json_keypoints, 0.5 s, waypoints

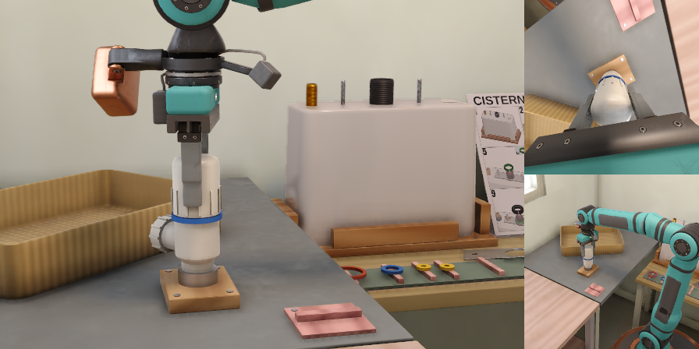R 540 -78 129, 0 0 -100, 26 97 0, 56. Camera 662 829 326, -21 -96 -19, -98 21 0
{"arm": {"points": [540.7, -77.1, 249.0, 530.7, -114.1, 129.2, 550.1, -41.0, 128.9]}}

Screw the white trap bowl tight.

{"arm": {"points": [540.0, -77.1, 248.3, 507.7, -79.9, 128.2, 572.7, -75.1, 128.3]}}
